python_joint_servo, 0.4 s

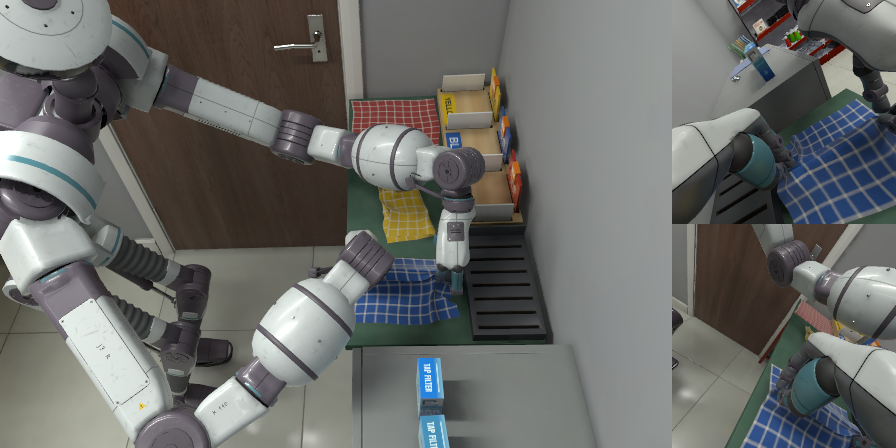R joints 75 47 -51 108 88 -74 -42, 636 -119 60, 1 0 -100, 0 100 0, 0, tips 20 52 151, 29 69 155, 5 73 152. L joints 83 3 -39 65 64 -86 -52, 824 -126 58, 1 0 -100, 1 100 0, 0, tips 17 -57 150, 35 -60 154, 6 -80 152. Torso joints 423. Base. Camera 689 -820 1125, -8 62 -78, 100 3 -8
right.servo_j([1.313, 0.816, -0.890, 1.889, 1.543, -1.292, -0.733])
right.gripper.move(0.000)
right.move_thumb(0.020, 0.052, 0.151)
right.move_index(0.029, 0.069, 0.155)
right.move_middle(0.005, 0.073, 0.152)
left.servo_j([1.447, 0.058, -0.674, 1.139, 1.112, -1.498, -0.904])
left.gripper.move(0.000)
left.move_thumb(0.017, -0.057, 0.150)
left.move_index(0.035, -0.060, 0.154)
left.move_middle(0.006, -0.080, 0.152)
torso.move(0.423)
base.move(0.000, 0.000, 0.000)

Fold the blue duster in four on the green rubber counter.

right.servo_j([1.323, 0.817, -0.885, 1.895, 1.550, -1.302, -0.724])
right.move_thumb(0.024, 0.068, 0.145)
right.move_index(0.029, 0.053, 0.148)
right.move_middle(0.006, 0.070, 0.151)
left.servo_j([1.455, 0.058, -0.671, 1.146, 1.115, -1.508, -0.895])
left.move_thumb(0.024, -0.071, 0.144)
left.move_index(0.029, -0.046, 0.148)
left.move_middle(0.006, -0.079, 0.152)
